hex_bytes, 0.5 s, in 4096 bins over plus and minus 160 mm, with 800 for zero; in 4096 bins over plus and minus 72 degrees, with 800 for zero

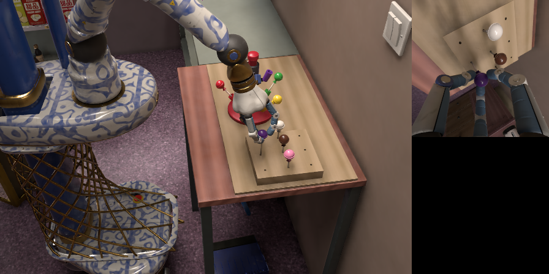R 116 797 851, 30 94 -14, 64 -31 -71, 22, tips 0 -18 147, 19 11 146, -16 9 146. Base. Camera 916, -3 69 73, 100 4 0

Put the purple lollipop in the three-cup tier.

B8C79651A8BD7BE78AF358008137F17D57F17EB8287E87EA800800800
